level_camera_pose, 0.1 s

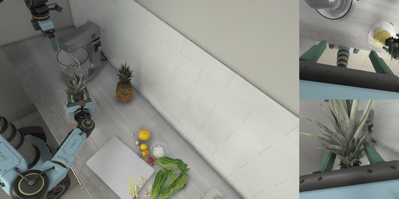R -263 758 621, -35 -1 94, 93 -7 35, 70. L -402 600 789, 0 100 0, 63 0 -78, 110. Camera 1763, 9 78 62, 99 -12 0
R434690405465499594593493535070 L400650447500600500563500422110

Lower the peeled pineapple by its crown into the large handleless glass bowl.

R434690405465499594593493535066 L399650447
